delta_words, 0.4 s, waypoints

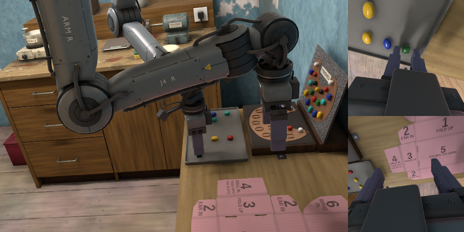R 157 408 630, 0 100 0, -7 0 -100, 94. L -6 574 842, 0 100 0, 7 0 -100, 24. Base. Camera 609, -6 48 88, 99 13 0

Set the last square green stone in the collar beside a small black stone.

R right 0 L right 1 down 14 cw 1
